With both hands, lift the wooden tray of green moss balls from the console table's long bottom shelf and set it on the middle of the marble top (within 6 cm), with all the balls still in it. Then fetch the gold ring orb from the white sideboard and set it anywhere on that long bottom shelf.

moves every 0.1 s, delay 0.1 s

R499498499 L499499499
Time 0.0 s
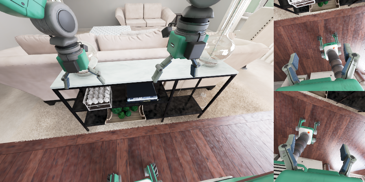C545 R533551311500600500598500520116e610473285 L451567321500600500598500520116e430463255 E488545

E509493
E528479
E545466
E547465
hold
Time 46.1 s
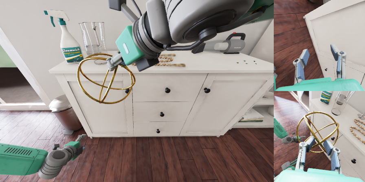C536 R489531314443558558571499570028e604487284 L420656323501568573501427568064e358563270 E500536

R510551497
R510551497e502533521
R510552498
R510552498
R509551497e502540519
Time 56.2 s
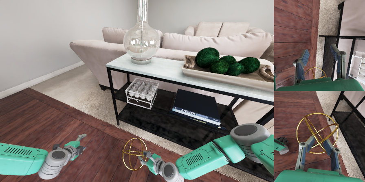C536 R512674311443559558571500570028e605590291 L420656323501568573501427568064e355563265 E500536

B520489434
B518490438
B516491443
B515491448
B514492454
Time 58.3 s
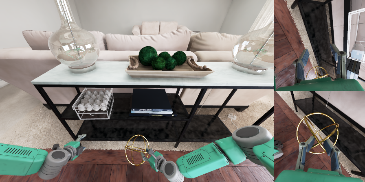C536 R517676318447555564577499564028e610591287 L420656323501568573501427568064e357563270 E500536

R530507540506516503500e502512490
R531507540507516503500e499512491
R531507540507517503500e495512493
R531507540507517503500e491512494
R528506539506515503500e488511496
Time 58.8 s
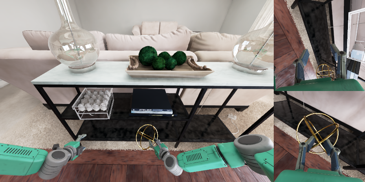C536 R533681340468545583593498537028e610597283 L420656323501568573501427568064e357563270 E500536

R525506539505513503500e485510499
R516506539504509502500e480508503
R507505538e477505506
R501503534e477503506
R500504529e477504504
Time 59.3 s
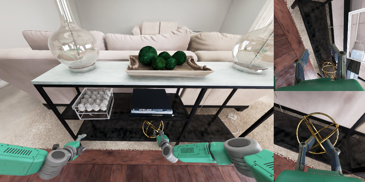C536 R544686361483537591598500518028e601602283 L420656323501568573501427568064e357563270 E500536

R499507519e478507501
R499509510e480509498
R499509504
R500506501
R500502499
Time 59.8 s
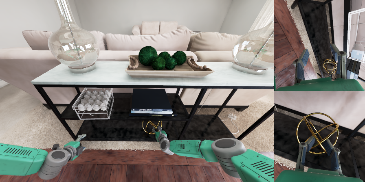C536 R544691371483537591598500518028e591605283 L420656323501568573501427568064e357563270 E500536

hold
hold
R500500499500500500528
R500500498
hold
hold
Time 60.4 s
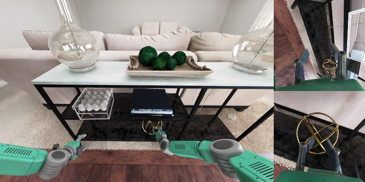C536 R544692371484537591598499518028e590606283 L420656323501568573501427568064e357563270 E500536

hold
hold
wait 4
R501498500
R502498500
hold
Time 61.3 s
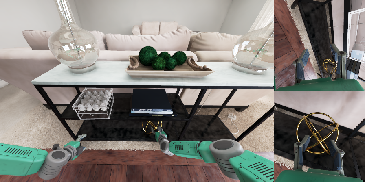C536 R544692371484537591598499518056e590606283 L420656323501568573501427568064e357563270 E500536

hold
hold
R500496495
R501494490500500500508
R503491484
R505489477500500500515
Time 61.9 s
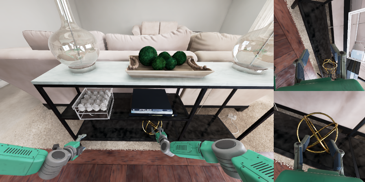C536 R544691369483537591598499518056e592605283 L420656323501568573501427568064e357563270 E500536

R505488471
R504488467500500501511e526497492
R502489462e524500489
R501492457501500500510
R500494455
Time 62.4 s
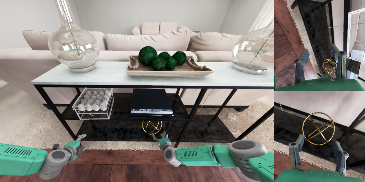C536 R546686352484538591598500518082e607602280 L420656323501568573501427568064e357563270 E500536

R500494456501500500507
R499495461e512505488
R500497469e509506489
R500497479e505503493
R500497488e503501496
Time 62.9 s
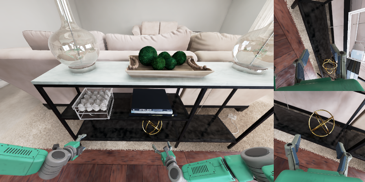C536 R546683331484538591598499518098e614603274 L420656323501568573501427568064e357563270 E500536

R500499494
R500499498500500501503
hold
hold
hold
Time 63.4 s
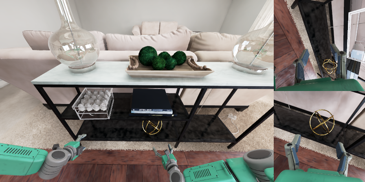C536 R546683327484537591598500518099e615604273 L420656323501568573501427568064e357563270 E500536

R500499499
hold
hold
hold
hold
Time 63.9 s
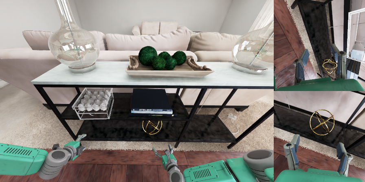C536 R546683327484537591598500518101e615604273 L420656323501568573501427568064e357563270 E500536

hold
hold
hold
hold
hold
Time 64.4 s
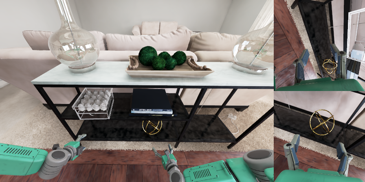C536 R546683327484537591598500518101e615604273 L420656323501568573501427568064e357563270 E500536

done
